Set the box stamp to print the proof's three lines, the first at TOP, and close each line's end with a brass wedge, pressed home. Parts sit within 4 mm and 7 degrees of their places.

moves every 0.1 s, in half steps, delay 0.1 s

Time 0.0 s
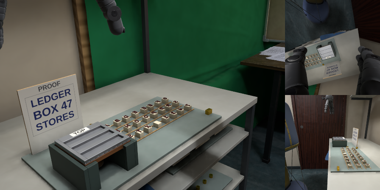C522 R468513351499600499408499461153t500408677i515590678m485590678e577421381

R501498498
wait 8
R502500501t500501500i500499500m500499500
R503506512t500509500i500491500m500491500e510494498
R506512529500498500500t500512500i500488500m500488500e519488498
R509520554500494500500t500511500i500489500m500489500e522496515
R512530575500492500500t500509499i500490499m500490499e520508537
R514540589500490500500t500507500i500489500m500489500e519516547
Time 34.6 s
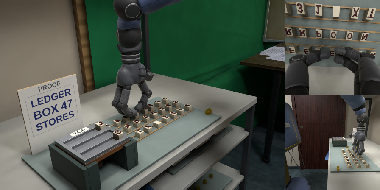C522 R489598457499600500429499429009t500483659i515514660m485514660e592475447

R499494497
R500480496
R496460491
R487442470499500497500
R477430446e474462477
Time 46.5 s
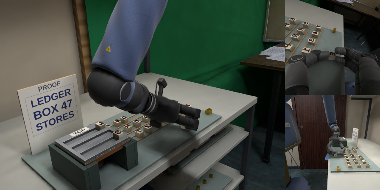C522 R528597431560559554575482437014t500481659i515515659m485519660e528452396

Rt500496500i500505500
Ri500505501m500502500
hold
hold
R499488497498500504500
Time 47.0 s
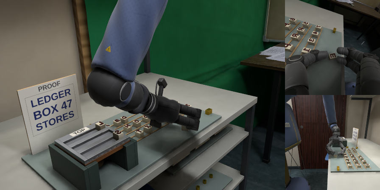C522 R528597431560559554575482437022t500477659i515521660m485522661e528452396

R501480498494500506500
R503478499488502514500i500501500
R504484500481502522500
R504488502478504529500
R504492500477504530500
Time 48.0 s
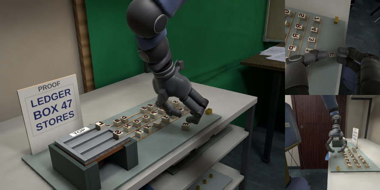C522 R528593432530592526578493438023t500477659i515522660m485522661e580437420

R503492499477504529500
R503492499476504528500
R503492499476502528500
R503492499478502527500e634554550
R503490499480504523500e626570553
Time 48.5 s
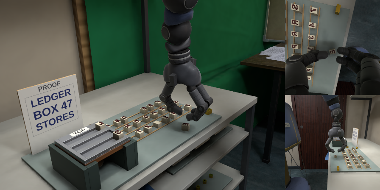C522 R528591432506600506577499437023t500477659i515522660m485522661e615445432

R501492498487502516500e587562541
R499494497e543540526
Re513520514
hold
hold
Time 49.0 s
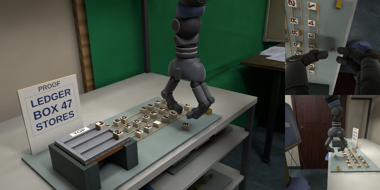C522 R528590432499600500577501436023t500477659i515522660m485522661e626453438

hold
hold
R499492497t500503500i500497500m500497499e508512507
R499490497500502500500t500502499i500499500m500498499e512520511
R497496496500508500500t500503500i500497500m500497499e512536520
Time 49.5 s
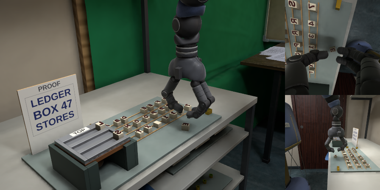C522 R528589432499600500576501435020t500478658i515520660m485520660e627455439

R498504495500518500500t500501500i500499500e510550528
R498508495500528500500i500498500m500499500e511552529
R497506496500534500500m500499500e506540522
R498504495500536500500t500499500i500501500m500501500
R500502496500536500500t500501500i500500501m500500501
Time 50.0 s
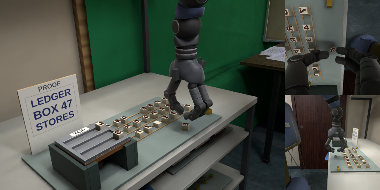C522 R528591431499600500558501418017t500479658i515519660m485519660e629464444

R500502496500536500500
R499502497500538500500t500501500i500499500
R499502497500538500500e498508504
R499502497500536500500
R500502496500536500500
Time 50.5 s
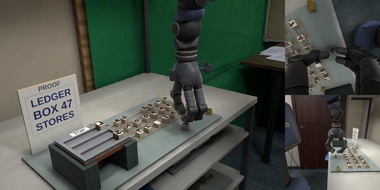C522 R528592431499600500527500404017t500480658i515519660m485519661e629466445

R500502496500536500500
R499502497500536500500
R499502497500536500500e499506502
R499502497501538498500
R498502495501538498500
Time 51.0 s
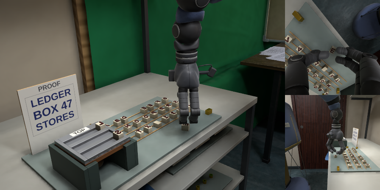C522 R528594431499600500496500400017t500480658i515519660m485519661e629468446

R500504496500536500500
R501504498500534500500
R501504498500534500500
R499506497500530500500
R500514496502518501500
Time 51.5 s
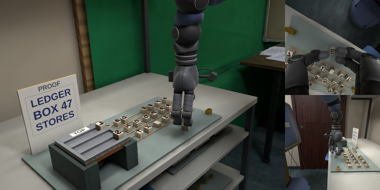C522 R528596431499600500462499408017t500480658i515519660m485519661e629471448

R500518496e497510505
R499512497500500500500
hold
hold
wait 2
R499498497500498500500t500504500i500496500m500495499
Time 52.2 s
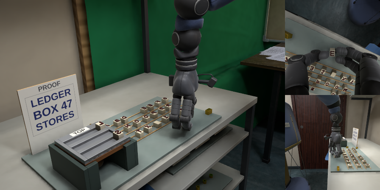C522 R528599431499600500459499409017t500480658i515519660m485519661e628472448

Ri500495500m500494499
R498498499500498500500t500504500i500495500
Rt500504500i500495500m500495500
R501496498t500499500i500499500m500499500
Rt500501499i500498499m500498499
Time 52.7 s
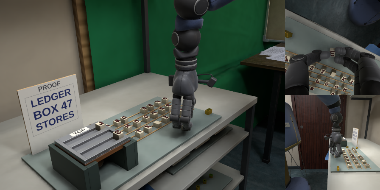C522 R528598431499600500461499408009t500483659i515514661m485514661e628472448

Rt500502498i500498498m500498498
Rt500504498i500497498m500497498
Rm500497499
hold
R499494497
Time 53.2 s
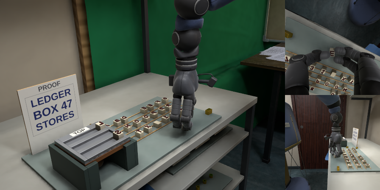C522 R528598431499600500461499408009t500483659i515514660m485514660e628472448

R497480496
R494464494
R475446487
R453436474e463464484
R431434464e440458481
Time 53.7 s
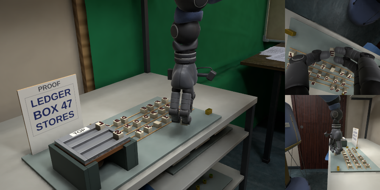C522 R525590429498600500461499408009t500483659i515514660m485514660e625466446

R421440457e428460481
R416444454499504497500e417464480
R413446455500510496500e408468477
R411450454499516493500e401472473
R410454453498518492500e395474470
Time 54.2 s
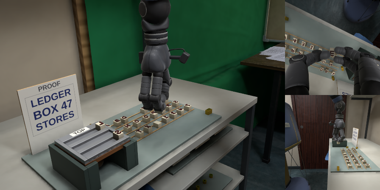C522 R506576420501600500458500409009t500483659i515514660m485514660e607457440

R408458452498520492500e393474462
R408460452499522490500e389458444
R408466452497524489500e389464440
R406472451496522491500e393486451
R410494456498520492500e398512465
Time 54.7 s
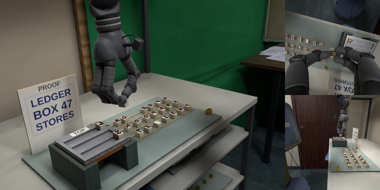C522 R479565406511599495439503421009t500483659i515514660m485514660e572447425

R421514461497518494500e409526475
R449538472497514496500
R475552484499508497500
R492548493498504499500
R497532496
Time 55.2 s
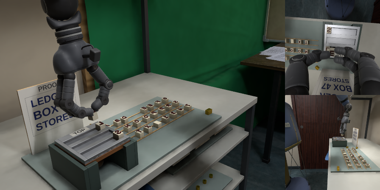C522 R464573399515598491430505429009t500483659i515514660m485514660e555455423

R502514496
R500502496502500501500
hold
hold
R501504498503500499500
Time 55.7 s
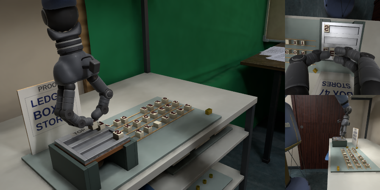C522 R464576399515598491430504429009t500483659i515514660m485514660e555456423

R503508499505500498500
R503508499
R502504501503500499500
R502502501505500503500
R503500499510500510500
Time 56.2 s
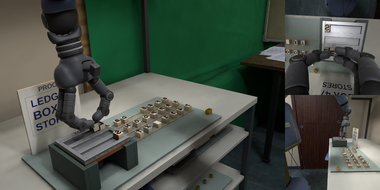C522 R465578399516599494430507429009t500483659i515514660m485514660e554457423

R505502496516498516500e526488507
R507502495519500519500
R504500493513500514500
R501500494
hold
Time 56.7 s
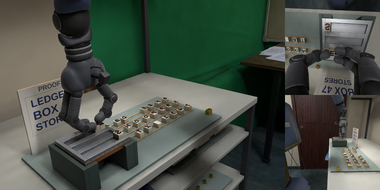C522 R465579399504600506429507430009t500483659i515514660m485514660e560454424

hold
hold
Rt500503498i500498499m500497498
R502498496t500501499i500499500m500499499
Rt500499500i500501500m500501500
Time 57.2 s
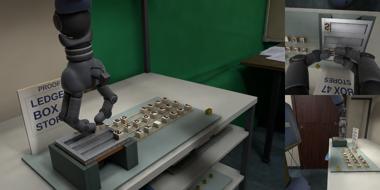C522 R465579399503600506429507430009t500483659i515514660m485514661e560454425

R501496498t500498500i500502500m500502500
R500484500500498500500t500496500i500504500m500504500
R502472505500492500500t500494500i500507500m500507500
R507474524500482500500
R514486542499472502500
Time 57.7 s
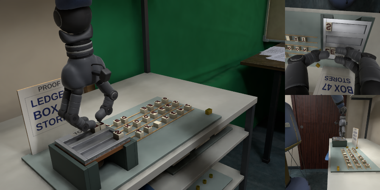C522 R466577400503600506431506428016t500479659i515518660m485518660e561453424

R516498550499466502500e534496514
R515506547499464502500e526498510
R512508541500464500500
R509508537498464499500
R510508535497464501500
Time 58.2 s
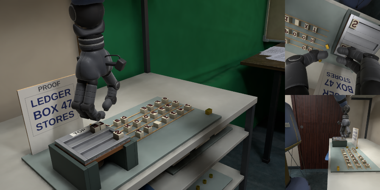C522 R470577413500600505459505409023t500476659i515522660m485521661e570451427

R510510535499464502500
R511512534500464500500
R508510532500464500500e511502506
R508510532500464500500e511500504
R511510531498464499500e512504507
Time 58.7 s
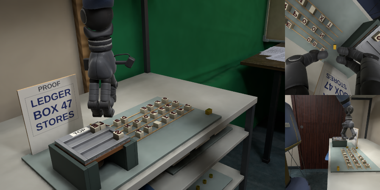C522 R472580423499600504491504400023t500476659i515522660m485522661e575451429

R511512531498464499500e511506508
R510512533500464500500
R510512533500464500500e512522520
R508512532498464499500e514536528
R510516533498466499500e512532525
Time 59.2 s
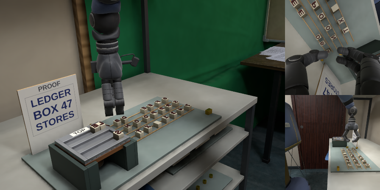C522 R475584432498600502525502403023t500476659i515522660m485522661e578455433

R509518534498466499500e510532524
R510520535500464500500e510540528
R512526536500464500500e507538524
R509532537500466500500e505548528
R509538530501470498500e501552528
